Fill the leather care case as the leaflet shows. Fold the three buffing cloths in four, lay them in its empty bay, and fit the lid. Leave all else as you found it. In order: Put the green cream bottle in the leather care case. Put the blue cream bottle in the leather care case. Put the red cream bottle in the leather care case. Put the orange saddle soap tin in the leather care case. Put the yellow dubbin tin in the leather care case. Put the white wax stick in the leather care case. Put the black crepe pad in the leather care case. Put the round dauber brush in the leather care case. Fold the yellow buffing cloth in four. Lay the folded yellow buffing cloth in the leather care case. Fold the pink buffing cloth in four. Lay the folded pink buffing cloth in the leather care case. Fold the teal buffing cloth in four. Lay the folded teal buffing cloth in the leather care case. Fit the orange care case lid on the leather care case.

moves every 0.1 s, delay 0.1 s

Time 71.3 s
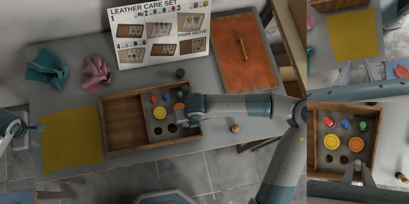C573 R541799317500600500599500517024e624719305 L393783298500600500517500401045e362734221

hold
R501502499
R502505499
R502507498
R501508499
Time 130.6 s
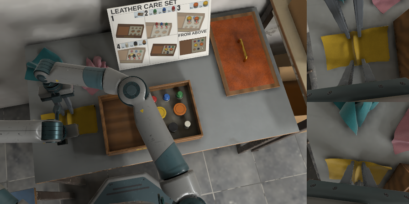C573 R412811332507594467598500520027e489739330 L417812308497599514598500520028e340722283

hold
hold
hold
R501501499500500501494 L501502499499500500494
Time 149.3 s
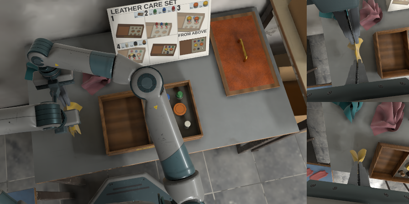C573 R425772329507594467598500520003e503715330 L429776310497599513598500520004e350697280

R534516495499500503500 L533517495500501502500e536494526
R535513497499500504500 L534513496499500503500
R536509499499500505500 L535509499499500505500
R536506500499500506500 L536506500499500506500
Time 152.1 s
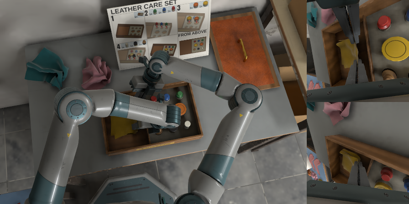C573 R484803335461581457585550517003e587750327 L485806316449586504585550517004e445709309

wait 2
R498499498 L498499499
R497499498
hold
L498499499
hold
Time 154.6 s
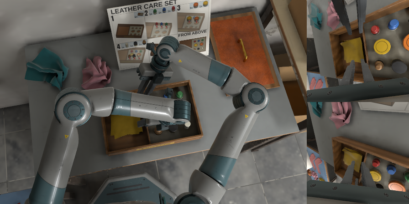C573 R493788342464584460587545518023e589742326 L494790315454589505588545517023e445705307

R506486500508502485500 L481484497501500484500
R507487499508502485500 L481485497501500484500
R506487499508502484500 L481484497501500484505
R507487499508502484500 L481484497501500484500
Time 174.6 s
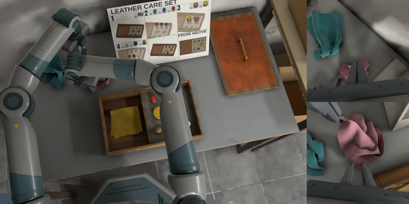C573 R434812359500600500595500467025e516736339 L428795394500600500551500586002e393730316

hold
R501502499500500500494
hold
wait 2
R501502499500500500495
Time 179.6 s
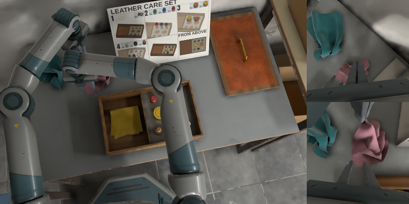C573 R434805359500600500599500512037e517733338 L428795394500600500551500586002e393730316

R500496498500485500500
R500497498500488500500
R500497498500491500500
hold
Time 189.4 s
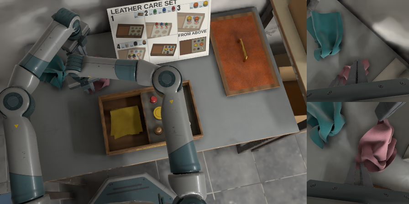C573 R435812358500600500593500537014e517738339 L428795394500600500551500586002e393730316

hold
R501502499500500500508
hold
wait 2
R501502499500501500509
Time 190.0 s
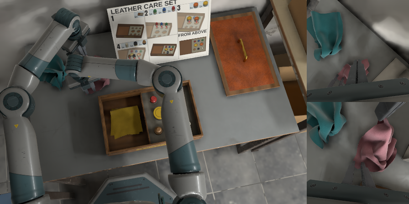C573 R435812358500600500593500537021e517738339 L428795394500600500551500586002e393730316

hold
hold
R500502499500500500500
R500502499500500500506
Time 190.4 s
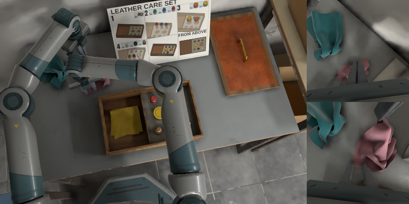C573 R435812358500600500593500537030e518738339 L428795394500600500551500586002e393730316

hold
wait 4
R501496498 L501498499
R501489498500500500503 L500496499
R500482497501500501500 L499490498
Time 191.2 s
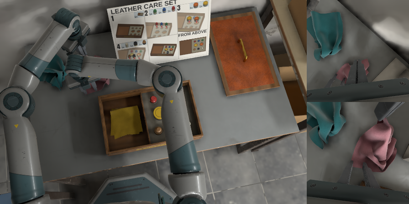C573 R435812358500600500593500537036e518737339 L428795394500600500551500586002e393730316

R500477495503501501500 L497483497501501500500e502492500
R499479492505502502500 L495474496501502500500e501485497
R499483489506503502503 L493468495500503500500
R498486488507503502500 L492465495500504500500
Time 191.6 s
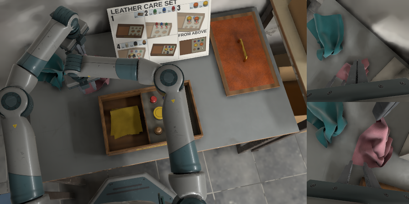C573 R435805357499600504593500536041e520732339 L427789394500600500552500585002e392725315

R499488487507503502500 L491465495500504500500
R499488489507503503500 L491467495500504500500
R499490489506502503503 L492470495500503500500
R499492491505502502500 L494475496
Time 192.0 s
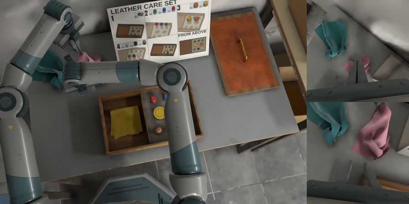C573 R434802353496599512595500532044e522728338 L424778393500600500556500583002e392720314

R499493493504502501500 L496481497500502500500
hold
L499494498
R501499498
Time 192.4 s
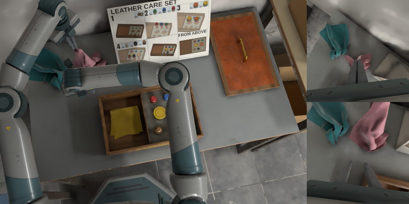C573 R434800351495598517595500530044e522727338 L422772392500600500558500582002e392718313

hold
hold
hold
R500499499
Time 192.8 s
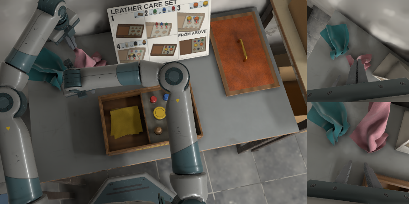C573 R434800351495598517595500530044e522726338 L422772392500600500558500582002e392718313

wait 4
R502497498501498501500 L501495497500503500500
R505494496502497501500 L501491496501507501500
R508490493504495502500 L501484495502512501500
R510487491505494502500 L501480494503516502500
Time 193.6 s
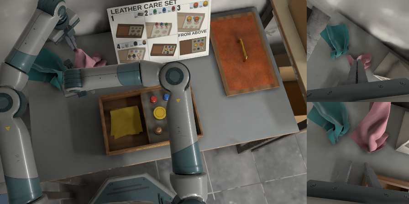C573 R435799351494598518595500532044e524725338 L422771392500600501562500579002e391716312

R512485491506493503500 L501477493503519502500
R512484491506493503500 L502476493503520502500
R512484490506493503500 L501475493503520502500e499486495
R511484490506492503500 L501476493502520502500
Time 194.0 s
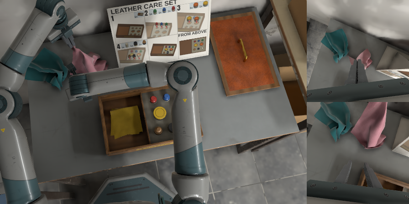C573 R438794348489596524592501540044e531722337 L423763390498600504577499564002e389712310

R512484490506492503500 L501476493503520502500
R512484490506492503500e520489496 L501476493503520501500
R512484490506493503500e520489496 L501476493503520501500
R511484490506493502500 L501475493503520502500
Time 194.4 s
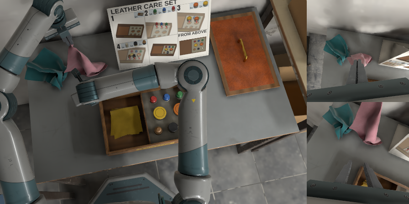C573 R442789345483594529588501548044e538718336 L423755388497600508590499544002e387707308

R511484490506493502500 L502476492503520502500
R511486490505492503500 L501478491503520502500
R510489492505492504500 L500480489502520502500
R509491493506493505500 L499482486501520503500
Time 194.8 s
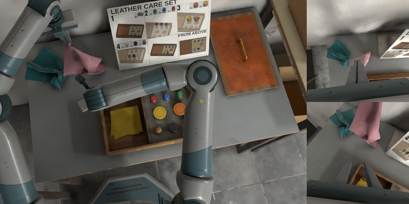C573 R446784342477591534583500555044e545716335 L423748386497599512598500522002e384704305

R508494494506493505500 L499486483501520504500
R506496494506493505500 L498488481501520504500e488492491
R505498494505493506500 L497488480501520504500
R505498494505493506503 L497488480501520504500
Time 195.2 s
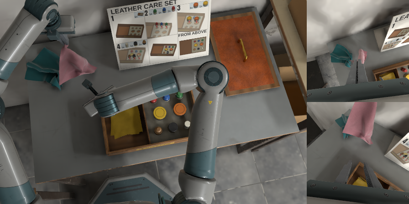C573 R448782340468587538578501562044e553717335 L423743381496599515600504498002e380701302

R506498494505493506500 L497489480500520504500
R506498495506493506500 L498489480500520504500
R506498495506493506500 L498489480501520504500
R506498494506493506500 L497490480501519504500
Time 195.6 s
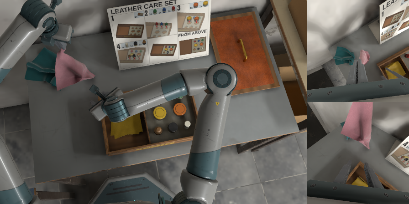C573 R450782339459582540573503569047e560721334 L422740374495599516596509475002e375699299

R506498494505493506500 L497490480501519504500
R506498494505493506500 L497489480501520504500
R506498494505493506500 L498489480501520504500e489495491
R506498494506492506500 L497489480501520504500
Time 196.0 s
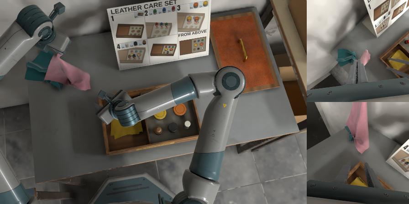C573 R452782337451577541567503574047e566724333 L421737369495598519589513457002e371698296

R506498494506493506500 L498489480500520504500
R505498494506493506500 L498489480500520504500
R505497494506493506500 L498489480501520504500
R505497493505493506503 L497489481501520504500
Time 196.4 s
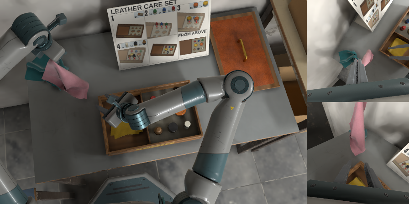C573 R454781336442570542561503579047e574729331 L421733362495598521576518437002e367696292

R506497493505493506500 L497489480501520504500e489496491
R506497493506493506500 L497489480501519505500e490491487
R506498494506493506500 L498490481501518504500e492487485
R505498494505494505500 L498491483501516504500e493490487
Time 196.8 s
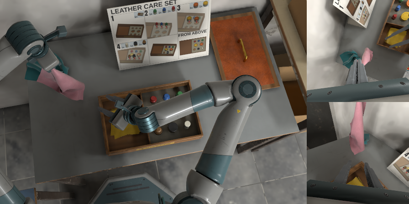C573 R456780334433563541553501585050e584735328 L420730355495597524556523420002e362693287

R504498496504495504500 L499493486500514503500e494494491
R502498497502496503500 L499495490500510502500
L499497494500506501500
hold
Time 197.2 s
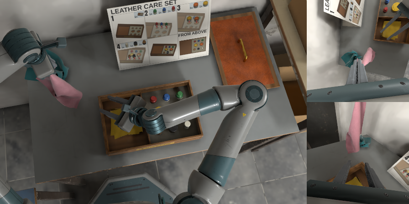C573 R458780333429558539548500588050e588738326 L420728351495597525543525413002e360692285

hold
hold
hold
hold
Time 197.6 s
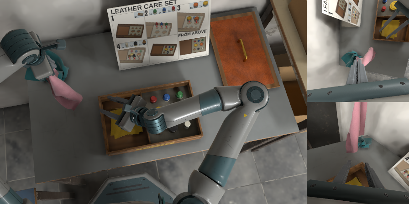C573 R458780332428558538547500588050e588738326 L419727351496597525541525412002e360692284

hold
hold
hold
hold
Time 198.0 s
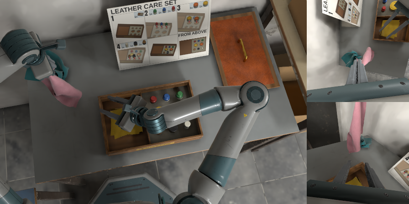C573 R458780332428558538547500588050e588738326 L419727351496597525542525412002e360692284

hold
hold
hold
hold
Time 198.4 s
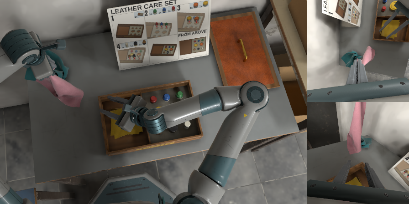C573 R458780332428558538547500588050e588738326 L419727351496597525542525413002e360692284

hold
hold
hold
hold
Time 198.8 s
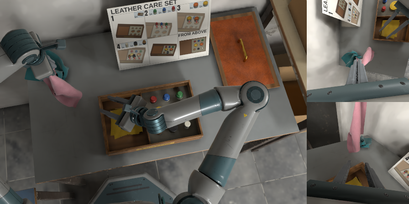C573 R458780332428558538547500588050e588738326 L419727351496597525542525412002e360692284

hold
hold
hold
hold
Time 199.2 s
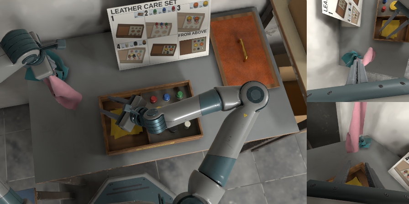C573 R458780332428558538547500588050e588738326 L419728351496597525542525412002e360692284

hold
hold
hold
hold
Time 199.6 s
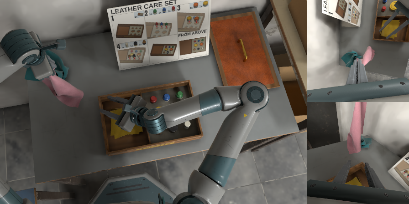C573 R458780332428558538547500588050e588738326 L419728351496597525542525412002e360692284

hold
hold
hold
hold
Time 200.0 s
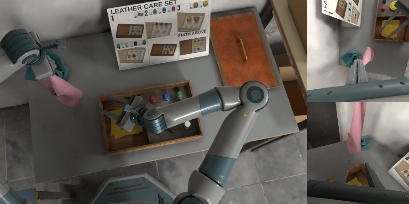C573 R458780332428558538547500588050e588738326 L419727351496597525542525412002e360692284

hold
hold
hold
hold
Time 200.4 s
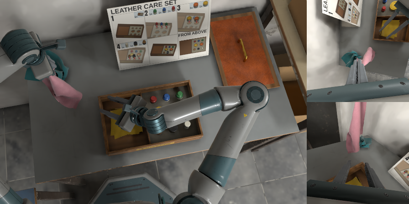C573 R458780332428558538547500588050e588738326 L419727351496597525542525413002e360692284

hold
hold
hold
hold
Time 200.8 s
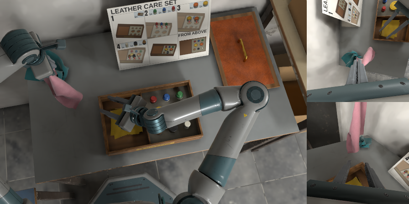C573 R458780332428558538547500588050e588738326 L419727351496597525542525413002e360692284

hold
hold
hold
hold
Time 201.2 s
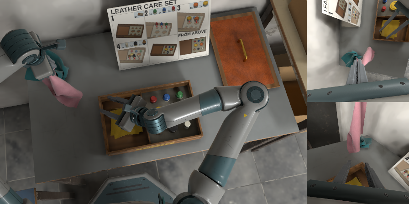C573 R458780332428558538547500588050e588738326 L419727351496597525542525413002e360692284

hold
hold
hold
R500499498 L499498498500497499500
R499498498 L498498498500493498500
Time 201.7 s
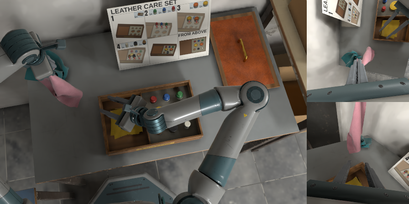C573 R458780332428558538547500588050e588738326 L419727351496597525542525413002e360692284

R499497497 L497497498500487497500
R498496497500499499503 L496497499500482496500
R498495497 L495497499500479496500
R497495497 L495497499500478495500
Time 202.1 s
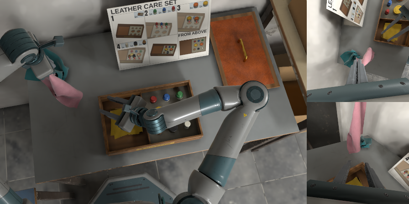C573 R457780332428558538547500588052e588738326 L419727351495597525553523418002e360691284

R497495497 L495497499500478495500
R497495497500500499500 L495497499500478495500
R498495497 L495497498500477495500e502495497
R498495497500499499500 L495497498500477495500
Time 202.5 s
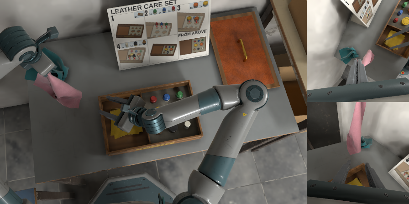C573 R457778331428558538547500588053e587736327 L417726351495597523573520435002e360690283

R498495497500499499503 L495497498500477495500
R497495497 L495497499500478495500
R497495497 L495498499499478495500
R497495498 L495497499499478495500
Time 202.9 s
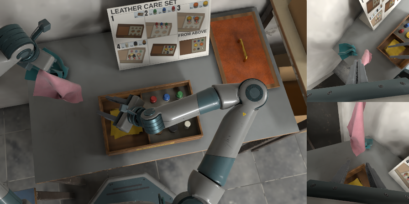C573 R456776330429559537546500589056e585734327 L415726351494597522590514460002e360688282

R497495498499499499500 L495497499500478495500
R498495497 L495497499500477495500e501496497
R498495497 L495497498500477495500e501495496
R498495497500500499503 L495497498500477495500
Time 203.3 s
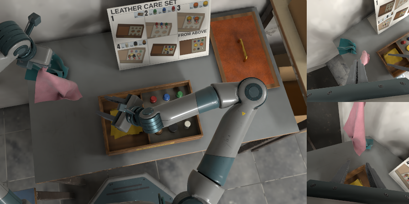C573 R455775330429560536545500589056e584732327 L413725351495598520598508485002e360687280

R497495497e496491501 L496497498500478495500
R497495497500499499500 L496497499500478495500
R497496497 L496497499500478495500
R497495497 L496497499500478495500
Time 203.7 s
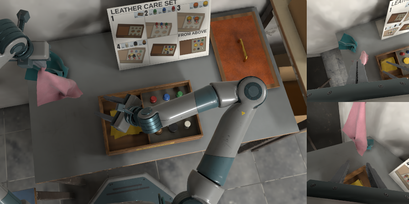C573 R454774329429561536545500589059e583729327 L412724351496598518599503511002e360686279

R497495497 L495497499500478495500
R497494497499500499503 L494498498500478495500
R496494498 L494499498500477495500
R495494498 L494499497501477495500e498496495
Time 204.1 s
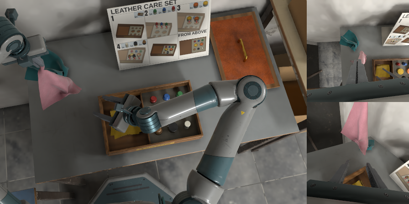C573 R453772329429562535544500590062e582727327 L410724350497598517593497536002e360685278

R495494498500499499500 L494499497501477496500
R495493498 L493499497501478496500
R495492498 L493500497501478496500
R494493498500500499500 L493500497501478496500
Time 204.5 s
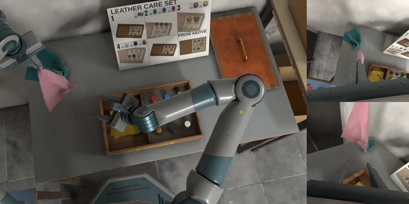C573 R451770328430562534544500590062e580724328 L408724350497598517580492559002e358684276

R494494497499500499500 L493500497500477496500
R494494497499500499503 L494500497500477496500
R495493497 L494499497501477496500e499496495
R495493498500500499500 L494499497501478496500e498496494
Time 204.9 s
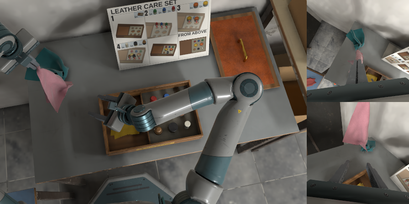C573 R449768328431564534544500590065e577722328 L406724349497599517561488578002e357683274

R495492498 L493499497501478496500e498496494
R494493498500500499500 L493500497501477496500
R494493498 L493500498501477496500
R494494498499499499503 L493499498501477496500
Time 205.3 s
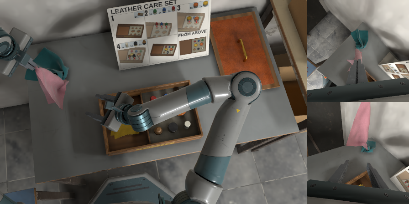C573 R447766327431564534544500590065e574719329 L403724349497598517538485591002e356682271

R495493498 L493499497501477496500
R495493498 L493500497501477496500
R495493497500500499500 L494500497501478496500
R495493497 L494500497500478496500e500496496
